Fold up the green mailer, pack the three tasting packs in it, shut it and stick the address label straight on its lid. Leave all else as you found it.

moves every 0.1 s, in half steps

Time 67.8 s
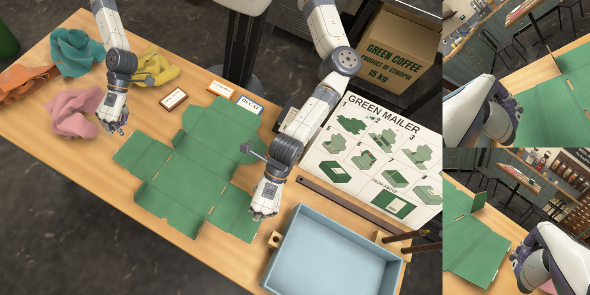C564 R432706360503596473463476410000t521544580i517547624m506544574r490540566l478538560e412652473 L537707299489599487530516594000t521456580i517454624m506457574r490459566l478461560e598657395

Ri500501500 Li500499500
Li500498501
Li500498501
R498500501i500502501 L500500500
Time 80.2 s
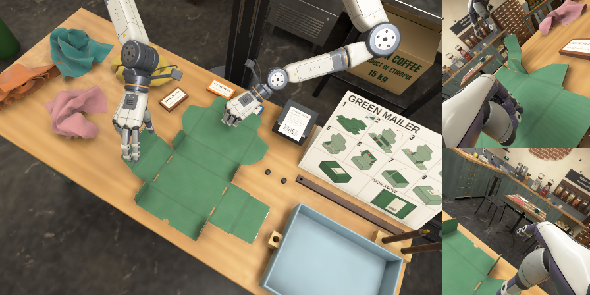C564 R458673336507592461475464410096t515488623i524606624m506606626r490540566l478539560e431624453 L519712378470594483577534554000t521456580i517452624m506457574r490459566l478461560e629650415

R434500533500508500500 L445502517500508500500 B501512519
R428500536500508500500 L441500519500508500500 B502512520
R423500539500508500500 L437500519500508500500e454512479 B502513521
R420502541502508499500 L434500521500510500500e452510478 B502513522
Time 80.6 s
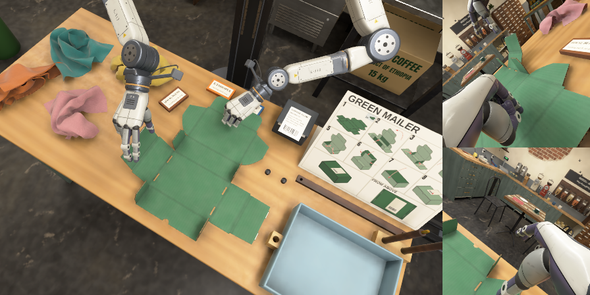C564 R458674335506592461475464410096t515488623i524606624m506606626r490540566l478539560e429624452 L519712378471594483577534554000t521456580i517452624m506457574r490459566l478461560e630653414

R419500544502508499500 L433498524498510501500e448512480 B503514524
R417498545500510500500 L431500525500510500500 B503514524
R417500548500510500500e451492551 L429500526500510500500 B503515524
R417500548500510500500e451490555 L428498525500510500500 B503514524
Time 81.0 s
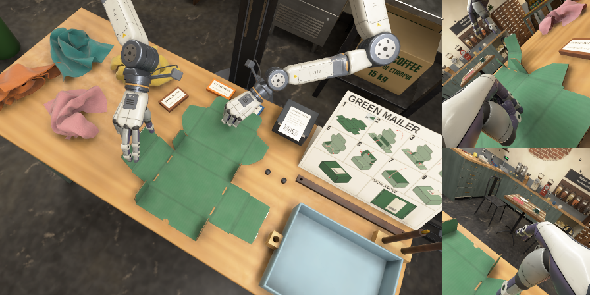C564 R458674336507592461475464410096t515488623i524606624m506606626r490540566l478539560e428623452 L519712378470594483577534554000t521456580i517452624m506457574r490459566l478461560e631656413

R413500550500510500500e453490557 L428500527500510500500 B503515525
R417502548500510500500 L430500528500510500500 B504514525
R417500548500510500500 L432498527500510500500 B505514525
R420502546500510500500 L434500526500508500500 B504514524
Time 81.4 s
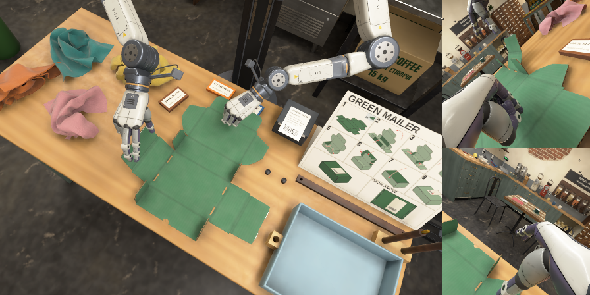C564 R458673335507592461475464410096t515488623i524606624m506606626r490540566l478539560e428622451 L519712378470594483577534554000t521456580i517452624m506457574r490459566l478461560e632659412

R420500549500510500500 L435502528500508500500 B504514523
R424498548500508500500 L438500528500510500500 B505513522
R428498543500508500500e470486551 L440498525500510500500e452502490 B505512522
R431502540502508499500 L442500524500508500500e454502490 B504511521
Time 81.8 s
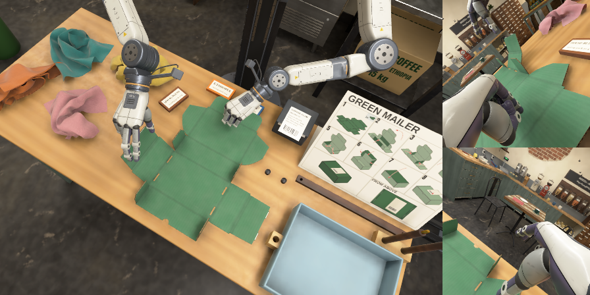C564 R458673336507592461475464410096t515488623i524606624m506606626r490540566l478539560e429621451 L519712378471594483577534554000t521456580i517452624m506457574r490459566l478461560e633661412

R435500539502508499500 L446500523498506501500e458504493 B504510519
R441500538500506500500 L452500522498506501500e461506493 B504510517
R445500536501506502500 L456498520500508500500e465504496 B504509516
R453500531501506502500 L459498518e467502496 B504508515
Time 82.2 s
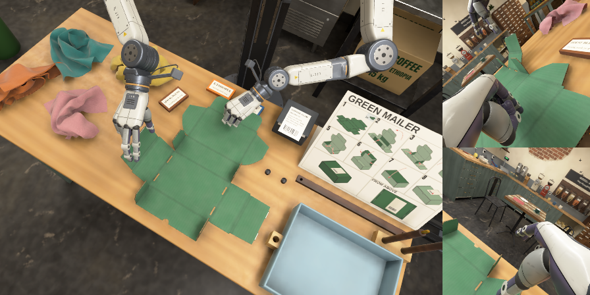C564 R458674336507592461475464410096t515488623i524606624m506606626r490540566l478539560e431619451 L519712378470594483577534554000t521456580i517452624m506457574r490459566l478461560e633661412

R457500526500506500500 L463500516500506500500e470502497 B503507513
R462502523 L471502513e477502497 B503506511
R470500520500504500500 L477500512500504500500 B503505509
R476500514 L480498510 B502504508
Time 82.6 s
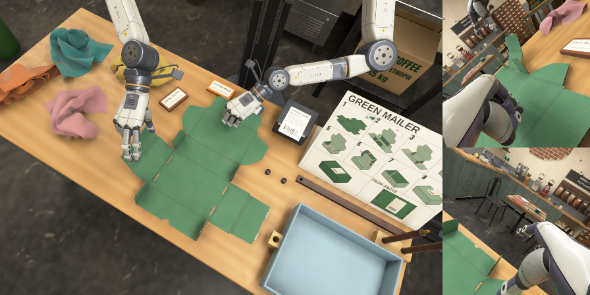C564 R459674335507592461475464410096t515488623i524606624m506606626r490540566l478539560e432618451 L519712378470594483577534554000t521456580i517452624m506457574r490459566l478461560e633662412

R483500510500502500500 L485500507500502500500 B501503506
R490500506 L491500505
hold
hold
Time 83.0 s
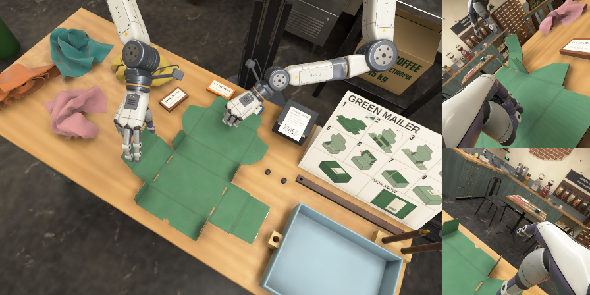C564 R459673335507592461475464410096t515488623i524606624m506606626r490540566l478539560e433618452 L519712378470594483577534554000t521456580i517452624m506457574r490459566l478461560e633662412

hold
R500500500
hold
hold
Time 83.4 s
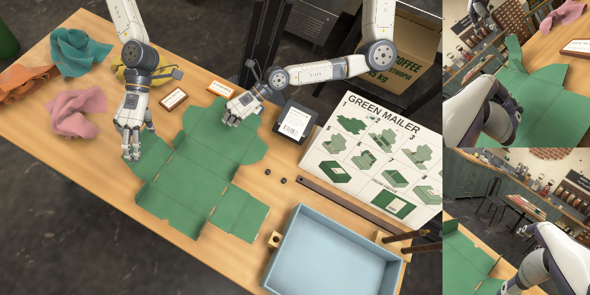C564 R458674336507592461475464410096t515488623i524606624m506606626r490540566l478539560e432618452 L519712378470594483577534554000t521456580i517452624m506457574r490459566l478461560e633662412

hold
R497512495499488510500t500508501i500490501m500493499
R497526488501476521500t500513501i500485501m500488499
R499532482501470525500t500514501i500487501m500489500
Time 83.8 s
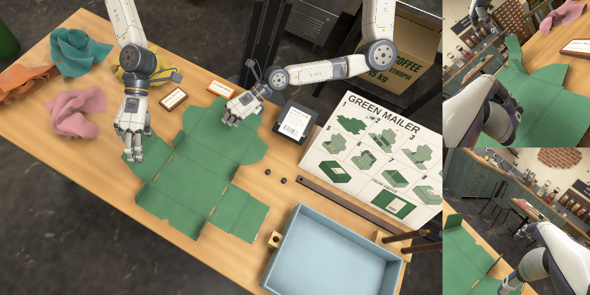C564 R458676335503592462485463408089t515494624i524596626m506599625r490540566l478539560e433618451 L519712378470594483577534554000t521456580i517452624m506457574r490459566l478461560e633662412

R502528480499470526500i500489500m500487501
R504524479499470526500i500488500m500488500
R503524477499470526500i500490500m500488500
R506522475499470526500t500502498i500489500m500488500
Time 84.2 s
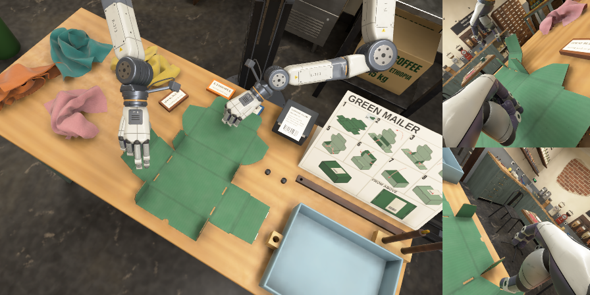C564 R458683329493592462517463408063t515504625i524580626m506582625r490540566l478539560e435617445 L519712378470594483577534554000t521456580i517452624m506457574r490459566l478461560e633662412

R508524474499472526500t500508499i500489500m500488500
R508522474499472526500t500511500i500494500m500493500
R508522474499472526500t500512500i500495500m500494500
R508522474499472526500t500512500
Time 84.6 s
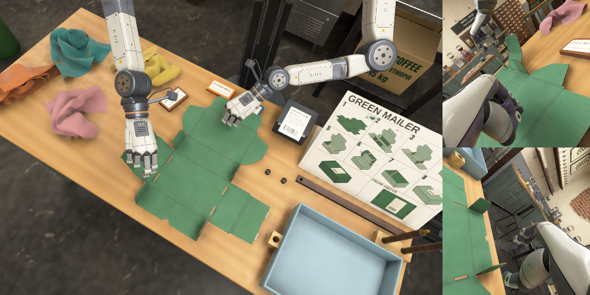C564 R459687324484590459542469415041t515516624i524571626m506572626r490540566l478539560e440613436 L519712378470594483577534554000t521456580i517452624m506457574r490459566l478461560e633662412

R506522475499472526500t500502499i500496499m500497499l500500499
R504522476498470527500t501512498i499493498m500492498r500500498l500500498
R504522479498472527500t500502500i500499500m500498500r500500499l501500500
R501524483499472526500t501511499i499496500m500496499r500500498l501500499
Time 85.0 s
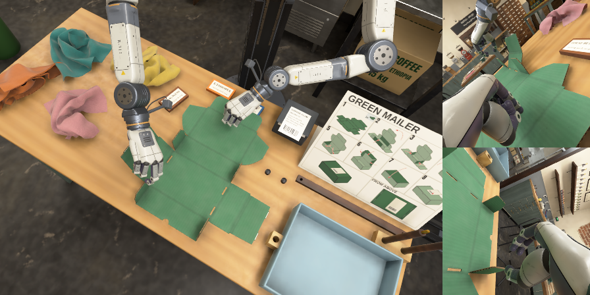C564 R460692319476585454564478426027t516524624i523567625m506567625r490540565l479539559e448609426 L519712378470594483577534554000t521456580i517452624m506457574r490459566l478461560e633662412

R498524485499472526500t499499501i500504501m500504501r500500501l500500501
R493526492498472527500
R488532500498472527500l500500501e508526493 Le500500500
R479534508498474527500e497534502
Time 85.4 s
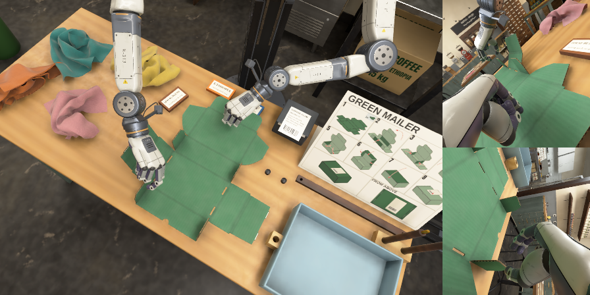C564 R458697317470579447581492442031t515524624i523570625m506570625r490540566l478539560e453611421 L519712378470594483577534554000t521456580i517452624m506457574r490459566l478461560e633662412

R473534514498476527500e492530510
R481522511499484517500
hold
hold
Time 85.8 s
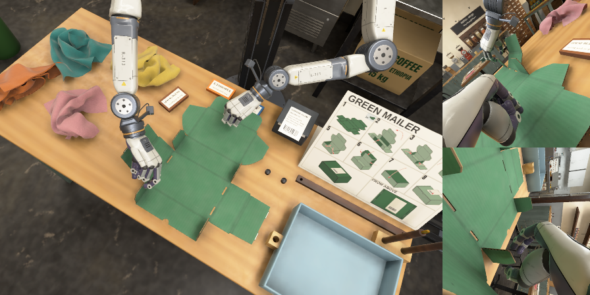C564 R454701319467576444586500450031t515524624i523570625m506570625r490540566l478539560e452615422 L519712378470594483577534554000t521456580i517452624m506457574r490459566l478461560e633662413

hold
hold
hold
R494516487507500503500t500504500i500498500m500499500 L500516500
R489532474514500508500t501509498i500496499m500496499r500500498l500500498 L500534500
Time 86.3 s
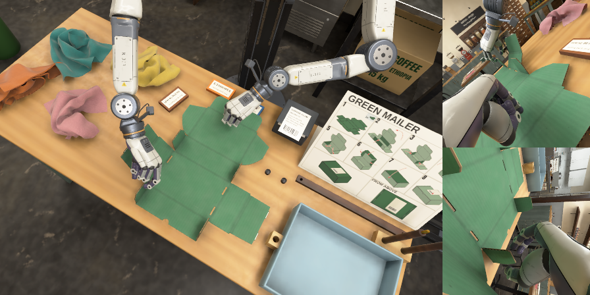C564 R454702318466576445586502449030t515525624i523569625m506570625r490540566l478539560e454616421 L519713378470594483577534554000t521456580i517452624m506457574r490459566l478461560e633662413

R488538465518498510500t500504500i500498500m500498500r500500499l501500500e571540448 L500544500
R488532465516500511500t500507498i500496499m500496499r500500498l501500498e568552459 L501540497
R493522481511500507500t499496501i500500501m500500501r500500501l500500501 L502528499
Rt500496501 Li500498501
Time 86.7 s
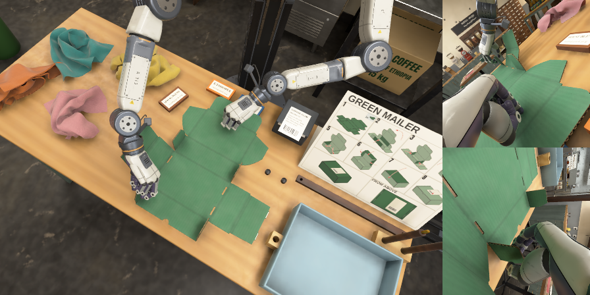C564 R452708313462580453586513451019t515531623i523566625m506566625r490540564l479539558e467625412 L519718378469593483576535554000t521456580i517453624m506457574r490459566l478461560e632665415

Li500498501
Rt500504501i500494500m500494500
Rt500505500
Rt500506500i500493500m500494500
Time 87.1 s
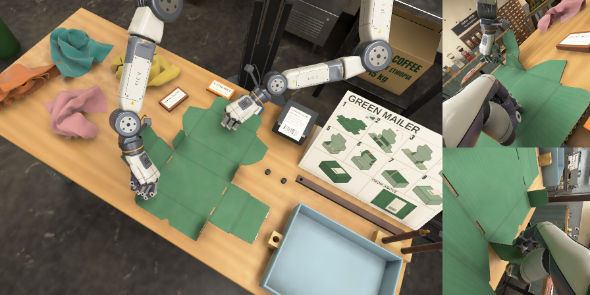C564 R452709313462580453586513451017t515530625i523562626m506562626r490540566l478539560e467625412 L519718378469593482576536554000t521456580i518453624m506457574r490459566l478461560e632665415

Rt500506500i500493500m500494500 Li499497501
Rt500505500i500494500m500494500
Rt500505499i500493499m500494499
Rt500506499i500494499m500494499
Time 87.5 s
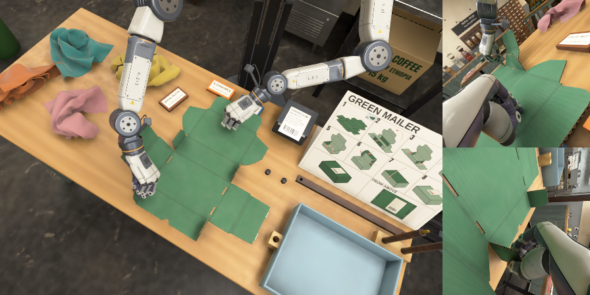C564 R452709313461580453586513451004t515536625i524555626m506555626r490540566l478539560e467625412 L519718378469593482576536554000t521456580i517453624m506457574r490459566l478461560e632665415

Rt500505500i500497500m500495500
Rt500505498i499496498m500498499 Li499497501
Rt502516494i498491496m499495496r500500498l501500498
Rt503525488i497487494m499490493r500500497
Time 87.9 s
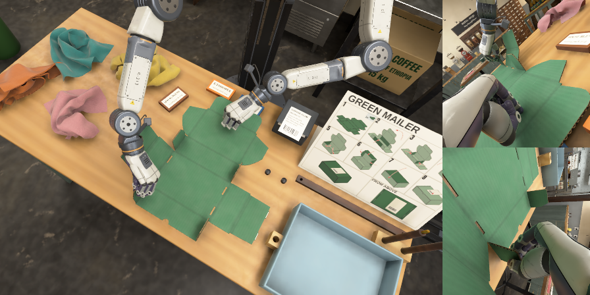C564 R452708313461580453586513451000t515538625i524554626m506552625r490540566l478539560e467625412 L519718378469593482576536554000t521456580i517453624m506457574r490459566l478461560e632665415

Rt503526488i496486494l501500497 Li499496501
Rt503526488i496485493m499489494r500500497
R496504498r500500497l501500498
Rl501500498 Li499495502
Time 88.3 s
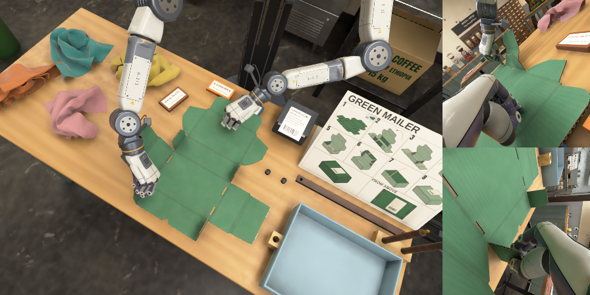C564 R452709313462580453586513451000t515540624i524553625m506552624r490540562l479539556e467625412 L519718378469593482576535554000t521456580i517453624m506457574r490459566l478461560e632666415

Rr500500497l500500498
hold
Rr500501497l500500498 Li499497501
Li499496501
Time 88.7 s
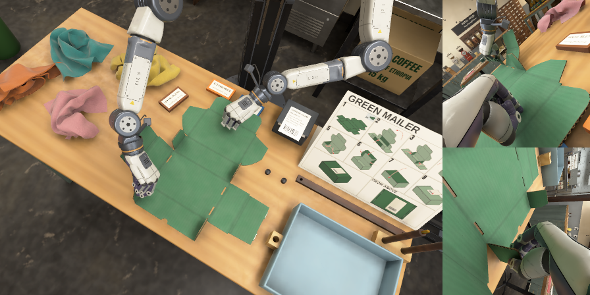C564 R452709313462580453586513451000t515540624i525553625m505551624r490540559l479539554e467625412 L519718378469593482576536554000t521456580i517452625m506457574r490459566l478461560e632665415

Rm500490495l500501498
R495508496 Li499497501
R494508494r500501499 Li499496501
hold
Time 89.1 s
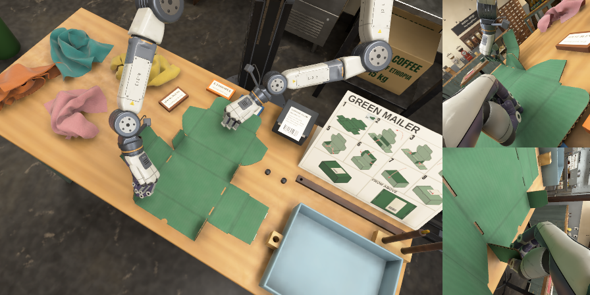C564 R452709313462580453586513451000t516540624i525552625m505551624r490541557l478540552e468626412 L519718379469593482576535554000t521456580i517452625m506457574r490459566l478461560e632666415

Ri495485493r499501499l500501499
Li499496501
R496506498
R501500509498500497500
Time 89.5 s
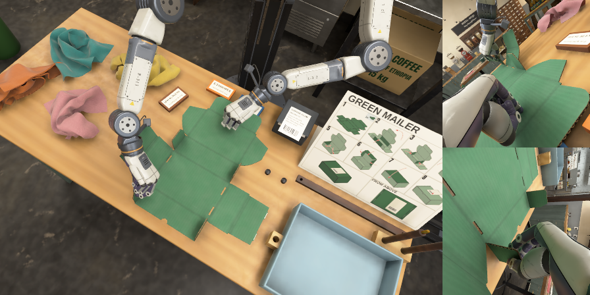C564 R452709312462580453586513451000t517539624i528551625m505550624r490542556l478541551e468626411 L519718379469593482576535554000t521456580i517452625m506457574r490459566l478461560e632666415

R507492524496500493500t501527487i491485493r500501499 Li499496501
R515486536492500491500e426464545 Li499495502
R522486540491498489500
R526492543493498488500 Li499494502
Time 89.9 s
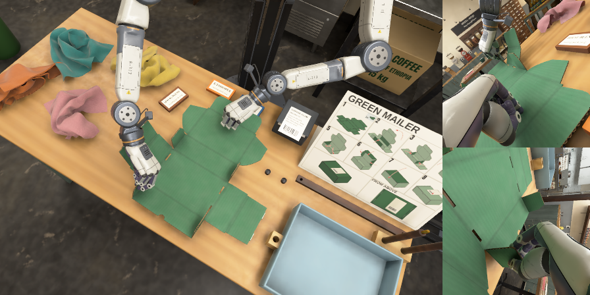C564 R453705318465578448586505449000t514539624i526551625m505551624r490543556l478541551e455620420 L518718379469593483577535554000t521456580i517454624m506457574r490459566l478461560e632665415

R530502542497498490500
R532512541500498493500t507527488
R530516542 Li499494502
R530518542 Li499493502
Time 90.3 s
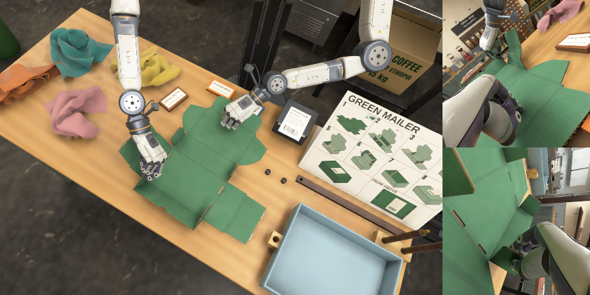C564 R458705326468578446586501449000t512539624i526551625m505551624r490543556l478541551e448618427 L518718379469593483577535554000t521456580i518454624m506457574r490459566l478461560e632665415

R529516541501498497500t508528487i493484492
R524514528
Li498492502
R509506504
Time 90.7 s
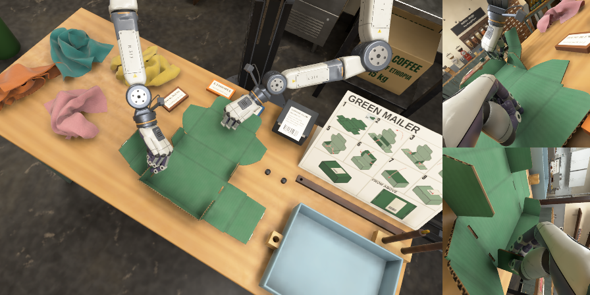C564 R461707331468577445586500449000t512538624i524552625m505550624r490543556l478541551e444619431 L518718379469593483577535554000t521456580i518454624m506457574r490459566l478461560e632665415

Rt509528487m501492496
hold
Li498491503
Rt509528486m499494497
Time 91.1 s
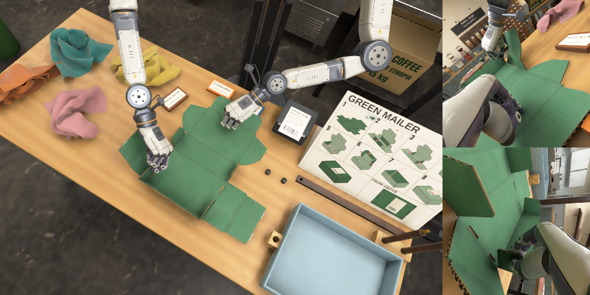C564 R461707331468578446586500449000t513538624i524552625m507550624r490543556l478541551e444619431 L518718379469593483577535554000t521456580i517454624m506457574r490459566l478461560e632665415

R511504507502500499500 Li498490503
R516498523498504501500 Li498491502
R523490538495506503500 Li498490503
R527480544491504505500t510528487i495482491m499493497
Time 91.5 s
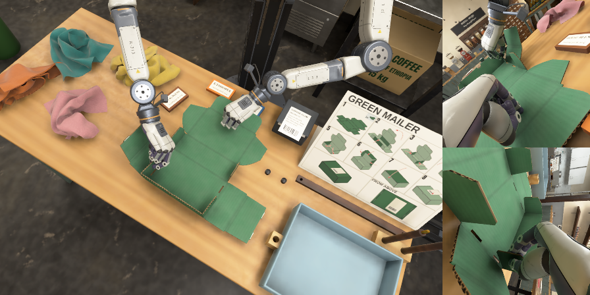C564 R462706334466576445585500447000t513539624i524552625m506551624r490543556l478541551e441618435 L518718379469593483577535554000t521456580i517453624m506457574r490459566l478461560e632665415

R527474544490500506500
R525474546491498505500
R526478547491498505500t509527487i499485493m500491496
R528482551491498505500
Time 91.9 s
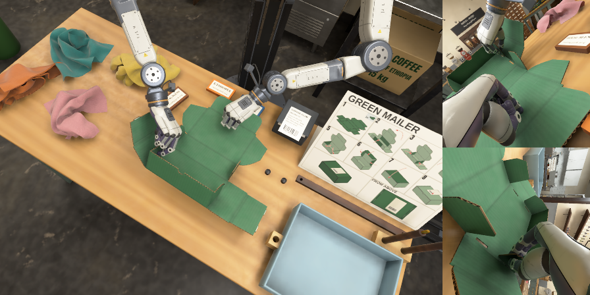C564 R467698343461568438584500446000t514539624i522551625m506551624r490543556l478541551e435618446 L518718379469593483577535554000t521456580i517453624m506457574r490459566l478461560e632665415

R528490553491500505500i497484492
R529496552491500505500i492482490m499492496
R530504554491500505500
R528510553491498505500t509528487i496485493
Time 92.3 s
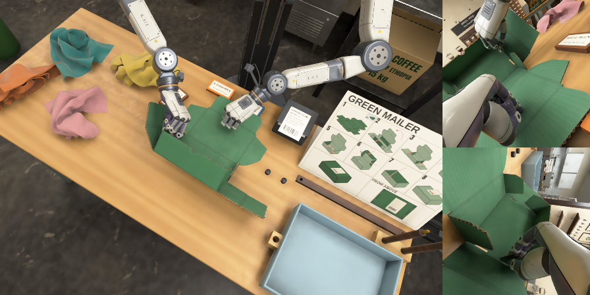C564 R472694353457561433584500446000t514539624i522551625m506552624r490543556l478541551e432620454 L519718379469593483577535554000t521456580i517452625m506457574r490459566l478461560e632665415

R528518553491498505500
R528524551491500505500
R526526543493500504500i492483491
R517528527
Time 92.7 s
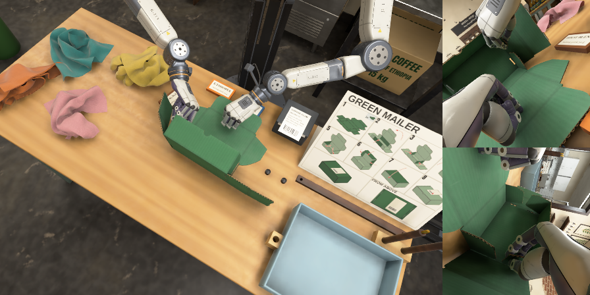C564 R477694361455552428585500447000t514538624i527549624m506551624r490543556l478541551e431624459 L519718379469593483577535554000t521456580i517451625m506457574r490459566l478461560e632665415

Rt511530486i493484491
Rt512529486i497486493
hold
R498522501t513529486i498487494 Li498493502
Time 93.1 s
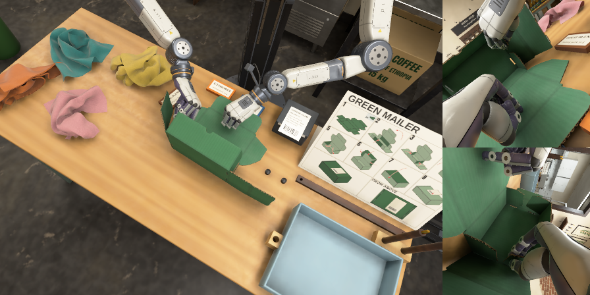C564 R479695364454550427585499447000t511539624i519550625m506552624r490543555l478541551e431624459 L519718379469593483577536554000t521456580i517451625m506457574r490459566l478461560e632666415

R500526504i501489495
R502530508 L502514492
R503534510i500487494m500491495e502500492 L502490492
R503536510t507526488i498488494m499489494 L496460489
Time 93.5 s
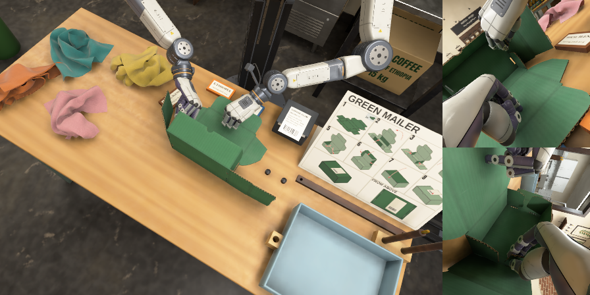C564 R479697365454550427585499447000t513540623i524550625m506552625r490543555l478541550e431625459 L519717379470594483577535554000t521456580i516447626m506457574r490459566l478461560e632665415

L481428481501500502500i499495501
R500514504t504524489i497493497m499484491 L470412478i501504499e486448462
L466408474502500503500i501507498e477442458
L463410469i501506499e472440461
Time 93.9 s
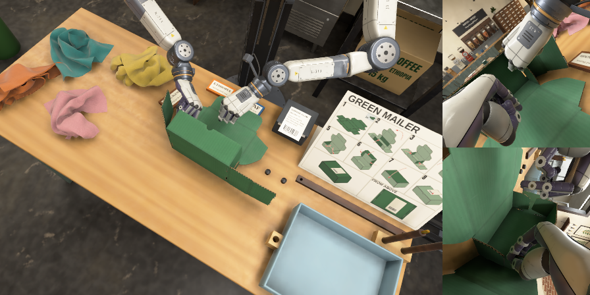C564 R480699365454552428585500447000t511542623i523546623m507553625r490543555l478541551e431625458 L514700375468593483576536554000t521456580i517448626m506457574r490459566l478461560e630655408

R501510502 L460414461501500502500i501504499e467440464
L460418457501500502500e461438467
L458424453
L454426446503498501500
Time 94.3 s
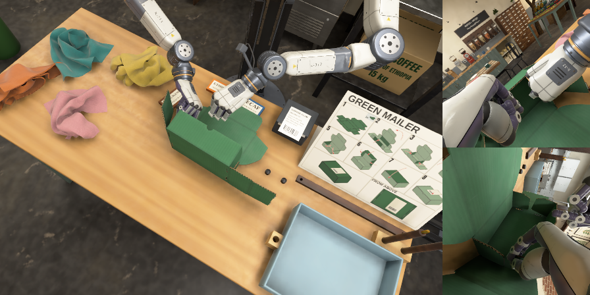C564 R480699365454552428585500447000t511541623i522546623m508553625r490543555l478541551e431625458 L507685368467593484576536555000t521456580i518452625m506457574r490459566l478461560e622642401

L451440438504496500500
Rt507525489i499495498m497484491 L450460430506494499500
L453496423508492498500
L463522431506492499500
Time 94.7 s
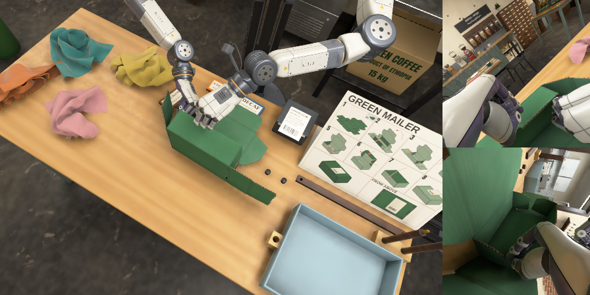C564 R480699365454552428585500447000t511542623i523546623m506554625r490543555l478541551e431625458 L495674352469594488574532559000t521456580i518452625m506457574r490459566l478461560e607632399

L480522459503494498500
L495510484
hold
L502504499
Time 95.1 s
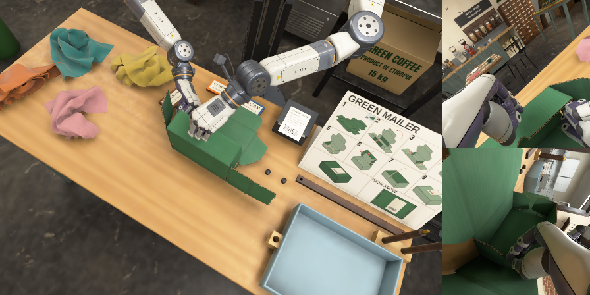C564 R480699365454552428585500447000t511542623i523546623m506554625r490543555l478541551e431625458 L493677347470595488573531562000t521456580i518452625m506457574r490459566l478461560e601632400

Rt508524489i498496498m498483490 L498508497
L492522491
L489532490
L494534494
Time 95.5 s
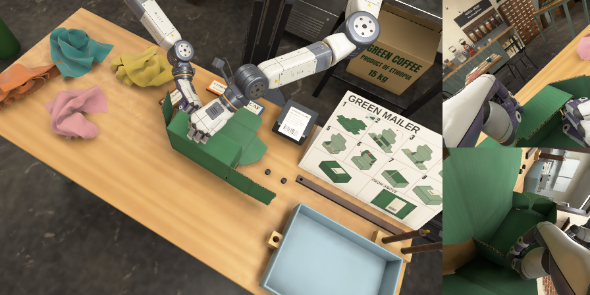C564 R480699365454552428585500447000t511542623i523546624m508553625r490543555l478541551e431625458 L492680346470595488573531562000t521456580i518452625m506457574r490459566l478461560e598634402

L499526498
L503528505e504508502
Ri499496498m497482489 L502532508i499499500
hold
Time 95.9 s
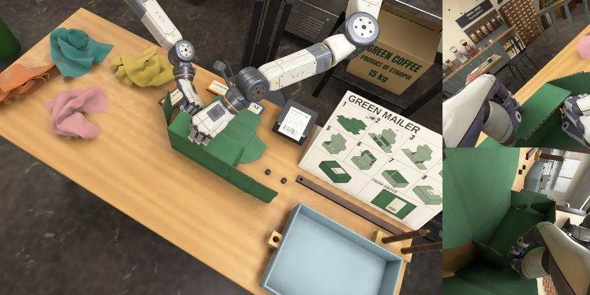C564 R480699366454552428585500447000t511542623i523546624m507554625r490543556l478541551e431625458 L493682346469594487572532561000t521456580i517452625m506457574r490459566l478461560e599634402

hold
Li500501500
hold
Rt506516493i499498499m500488493 L497532502
